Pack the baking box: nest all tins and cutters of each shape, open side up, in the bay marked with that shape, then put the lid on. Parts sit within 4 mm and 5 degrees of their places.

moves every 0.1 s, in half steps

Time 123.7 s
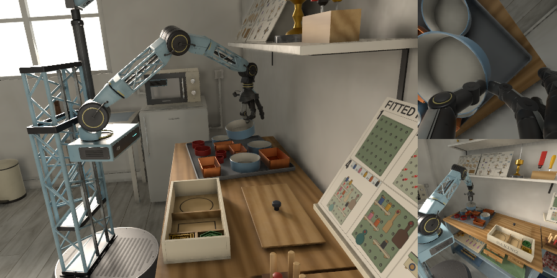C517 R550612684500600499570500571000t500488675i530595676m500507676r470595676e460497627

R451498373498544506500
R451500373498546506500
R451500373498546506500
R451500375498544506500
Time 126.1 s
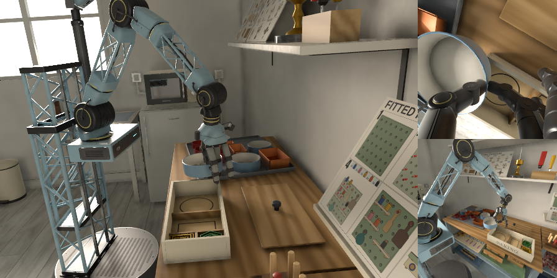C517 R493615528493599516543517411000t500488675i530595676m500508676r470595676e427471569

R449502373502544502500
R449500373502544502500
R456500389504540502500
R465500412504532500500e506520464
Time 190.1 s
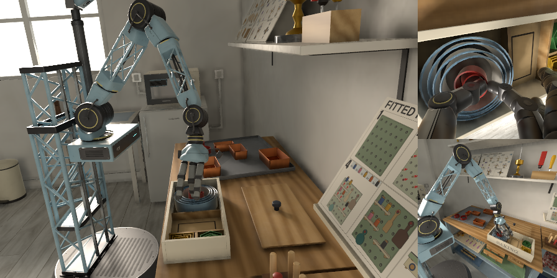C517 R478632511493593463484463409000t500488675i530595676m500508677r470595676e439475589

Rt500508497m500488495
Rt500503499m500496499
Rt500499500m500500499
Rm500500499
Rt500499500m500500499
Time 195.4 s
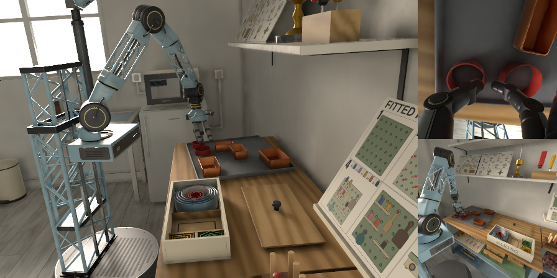C517 R479636678504599489530488405012t500482676i530623658m500517678r470625657e434474632

R500522500
R500518498
R500512500
hold
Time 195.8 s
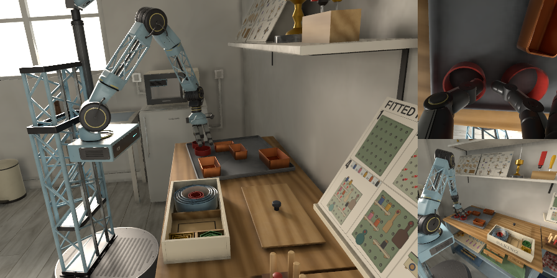C517 R479639678504599489530488405012t500482676i530623658m500517678r470625657e436476633

R500500500
hold
Rt500501500m500499500
Rt500504500m500496500
Rt500504500
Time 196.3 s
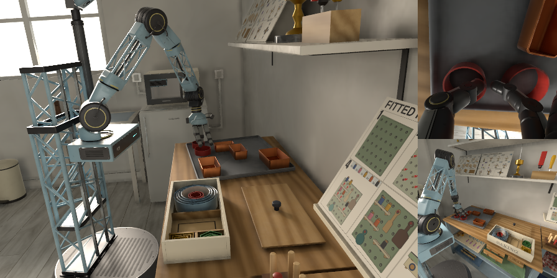C517 R479640678504599489530488405008t500484676i530623658m500515678r470625657e436476634

Rt500504500m500495500
Rt500504500m500495500
Rt500504500m500495500
R500496500t500504500m500495500
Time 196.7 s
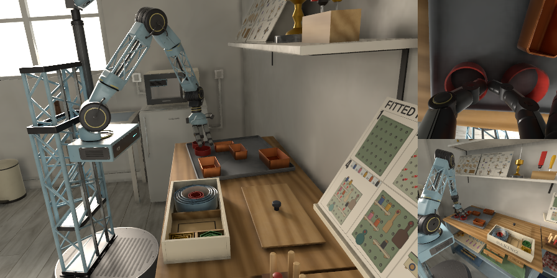C517 R479640678504599489530488405000t500487676i530623658m500510678r470625657e436476634

R500480500t500502499i500501499m500496498r500499500
R500458496t500506497i500498501m500490495r500496504
R499440476498502500500t500510495i500494505m500484492r500493506
R497434448498506500500i500492506m500484492r500492506
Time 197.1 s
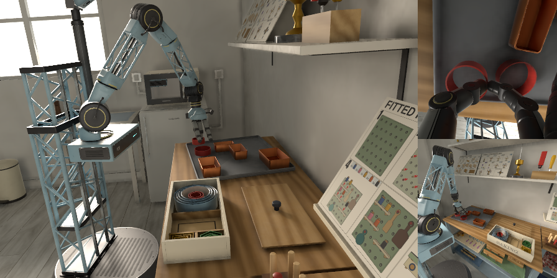C517 R479631675505599488529487405000t500488675i530616664m500509678r470619661e431472630

R497452410496508500500t500511495i500493505m500484492r500492506e459462446
R495474380494510500500i500496503r500492506e465468444
R496490364492512500500i500499501r500492505e469474450
R494490361492514500500r500492505e467478454
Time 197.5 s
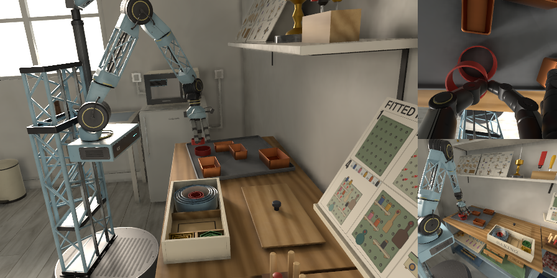C517 R479625651504599484522484404000t500488675i530608670m500509677r470609669e423464619

R496488364492514500500r500492505
R498490362492514500500r500492505
R496490364492512500500i500499500r500492505
R496488362492512500500
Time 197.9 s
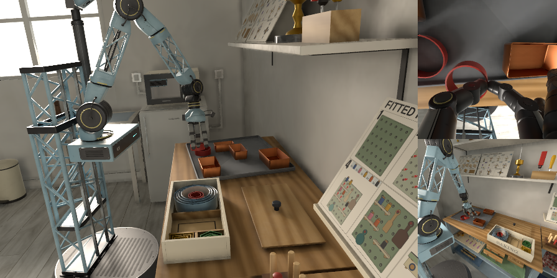C517 R478623623503598480513479403000t500488675i530607671m500508677r470600675e417461610

R496488364490512499500
R496490364490514499500i500495503r500499500e482492463
R496490364490514499500i500493504m500484493e486494463
R496490362492512500500e488496465
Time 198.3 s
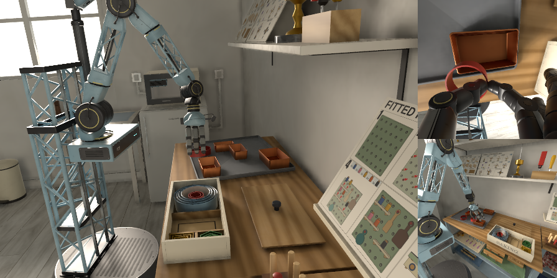C517 R478621594502597474504474403000t500488675i530602673m500509677r470598675e413459602

R496488364492512500500r500498501e492496467
R496488366490512499500i500497501r500497501e496500468
R496488364490514499500
R496490364490512501500i500497501
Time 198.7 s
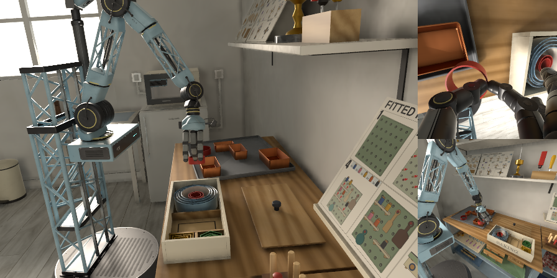C517 R478619566499595470495470405000t500488675i530598675m500508677r470595676e412458595

R498490364492512502500i500496501
R498490364492512502500
R498488364492514500500
R498488364490514499500
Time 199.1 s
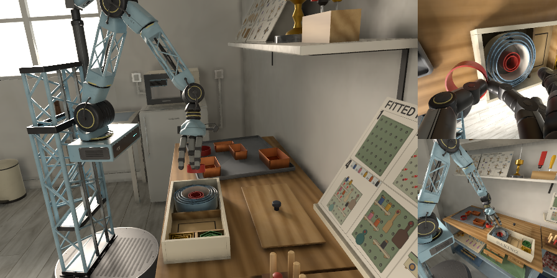C517 R477617538496594466486465407000t500488675i530594676m500508677r470595676e414460588

R498490362490512501500e517516457
R498490368490512501500e519518453
R497492388492510502500
R499492416494508500500
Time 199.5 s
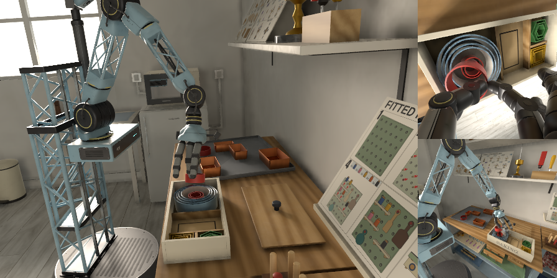C517 R477615513491592462480461410000t500488675i530594676m500509677r470595676e417463578

R501496456
R503498484
hold
hold
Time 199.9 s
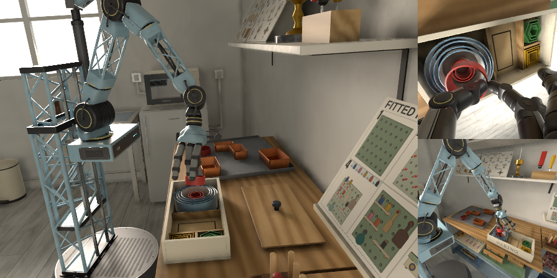C517 R477615509491592461479460411000t500488675i530594676m500508677r470595676e418464577

hold
hold
R500508504500494502500
R500520504500490504500
R500540504500490504500
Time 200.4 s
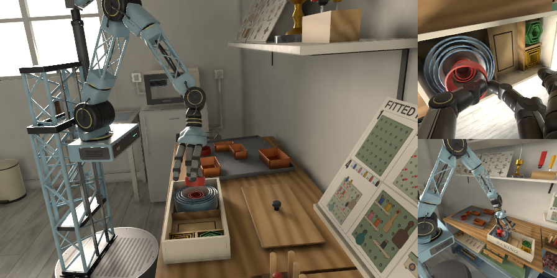C517 R477616510492591460482459410000t500488675i530594676m500508677r470595676e419465577

R500554502
R500556502
R500548502
R500536500
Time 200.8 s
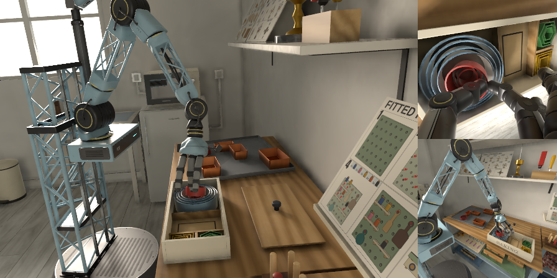C517 R477627510492591460485459410000t500488675i530594676m500508677r470595676e427469575

R500526500
hold
hold
R500500500
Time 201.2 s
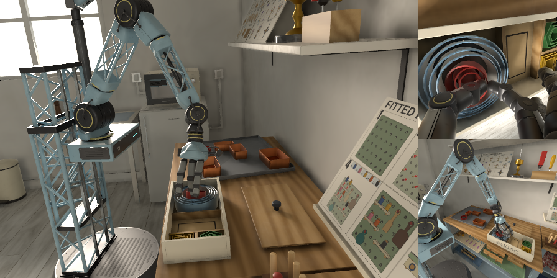C517 R477630510492591460485459410000t500488675i530594676m500509677r470595676e430471575

hold
hold
hold
Rt500505498m500492497
Rt500501500m500499500
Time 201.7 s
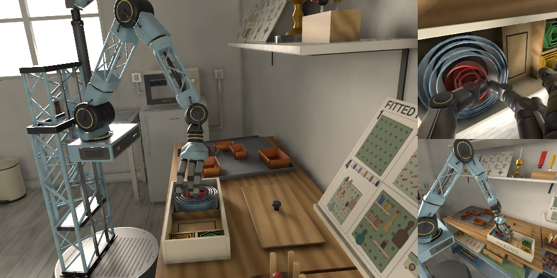C517 R477630510492591460485459410000t500488675i530594676m500509678r470595676e430471575

Rt500499500m500501500
hold
Rt500499499m500500499
Rt500499499i500502499m500501499r500502499
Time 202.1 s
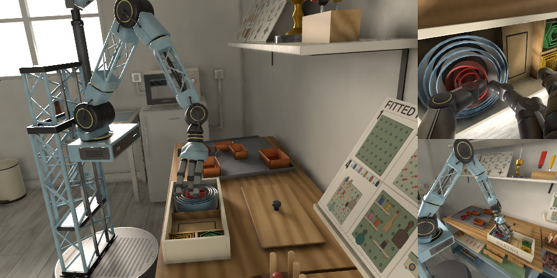C517 R477630510492591460485459410001t500487675i530594676m500511678r470595676e430471575

Rt500495500i500504498m500505500r500504498
Rt500493500i500516492m500506500r500515492
Rt500496501i500520489r500517491
Ri500516490r500516490
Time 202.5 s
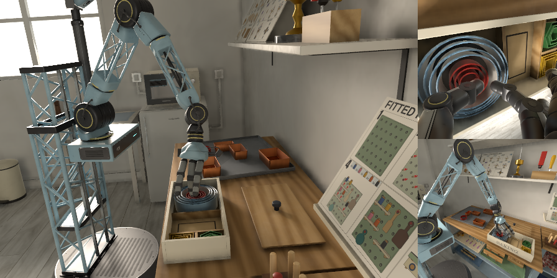C517 R477630510492591460485459410011t500481675i530609669m500516678r470608670e430471575

R500494500i500514490r500515489
R500484500i500510492r500511491
R498472500r500508493
R500460500i500502498
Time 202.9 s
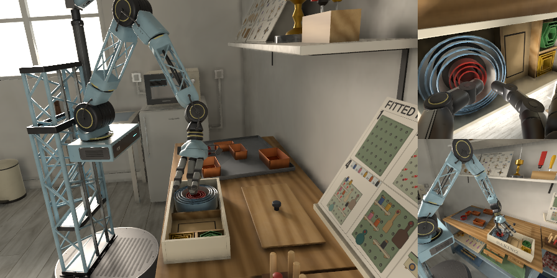C517 R477628510492591460485459410013t500481676i530621660m500517678r470622659e428470575

R500464500i500505496
R500480500i500505496r500501499
Ri500503497
hold
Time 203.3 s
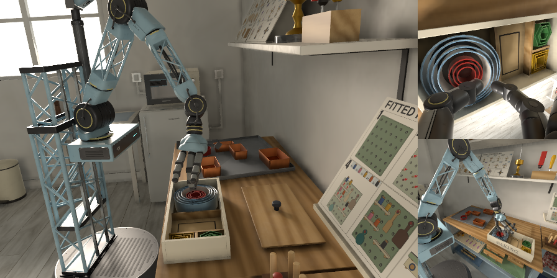C517 R477623510492591460485459410012t500481676i530624658m500517678r470624657e424467576

Ri500501499
R501494512502500500500i500503497
R502482532504498500500e478486505
R504480564506496498500e471480516
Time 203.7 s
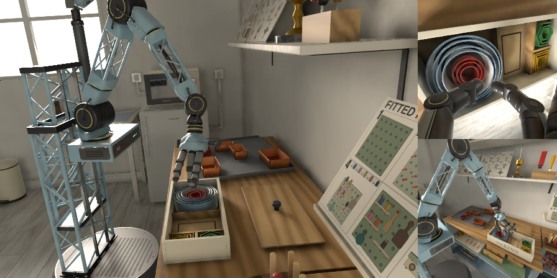C517 R478621513492592461485460409012t500481676i530622659m500517678r470624657e423466577

R504494598508496498500e476482529
R509508625510494499500e486486535
R510512635512494499500e488488535
R508510635512494499500e490488533
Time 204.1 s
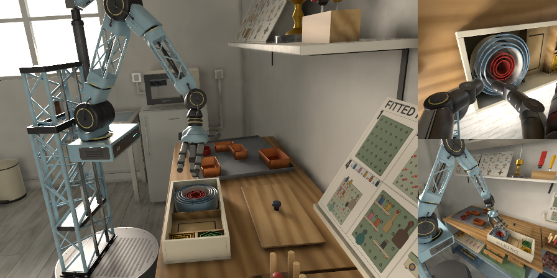C517 R479621536495594466488466407013t500481676i530622659m500517678r470624657e419463583

R506512635514494499500
R510512635514494499500
R508512635514494499500
R508512635514494499500
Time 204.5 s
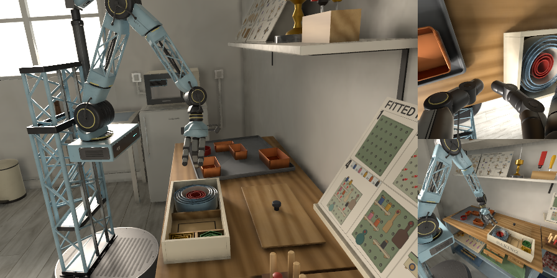C517 R480624563497596474492474404012t500481676i530622659m500517678r470624657e417461591

R508512635514494499500
R510512635514494499500e509502521
R510514635514494499500e511504519
R508514635514494499500e515506521
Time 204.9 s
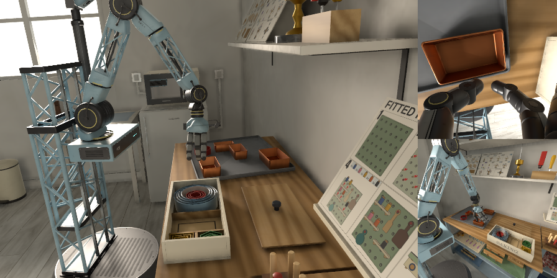C517 R481626591499598482496482402012t500481676i530622659m500517678r470624657e419461596

R508512635514494499500
R508512635514494499500
R510512635514492499500
R510512635514492499500
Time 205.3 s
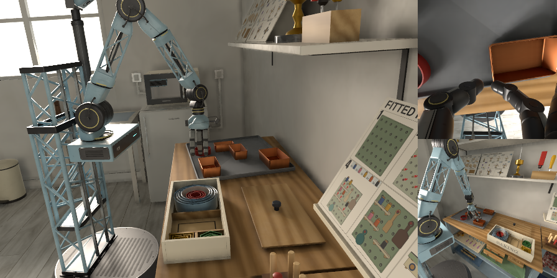C517 R482629619500599490500490401012t500481676i530622659m500517678r470624657e422463603

R510512635514494501500e531516524
R509510621514496501500e531518520
R508508597512496501500e525514515
R504506562508496498500e517510511
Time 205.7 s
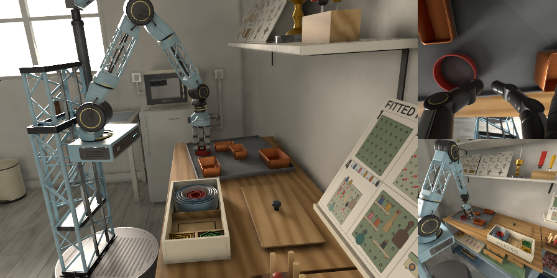C517 R483631643499600498504498400013t500481676i530622659m500517678r470624657e428466609

R502504528
hold
hold
R500514498502500500500
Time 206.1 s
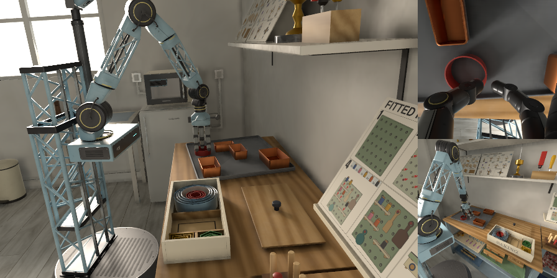C517 R483631647500600499505499400013t500481676i530622659m500517678r470624657e429467610

R500530500504502500500
R500534500
R500526500
R500522500
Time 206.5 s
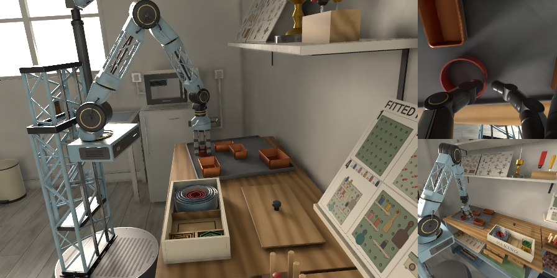C517 R483637647500600501504501400013t500481676i530622659m500517678r470624657e434470610

R500520500
R500514498
hold
hold
